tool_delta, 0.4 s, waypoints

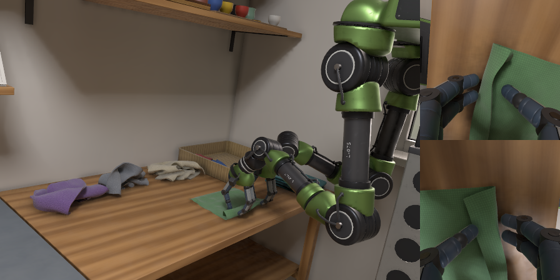R 250 505 1293, -1 100 1, 73 1 -68, 29, tips 0 -24 146, 12 22 147, -12 22 147. L 155 505 1179, -1 100 1, -84 -1 54, 28, tips 0 23 146, 12 -22 147, -12 -22 147. Base. Camera 533, 3 23 97, 99 -13 0

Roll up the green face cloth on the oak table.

R500501511499500500501t500500500i500499500m500500500 L501498512501500500501t500500500i500501500m500500500 B500500500
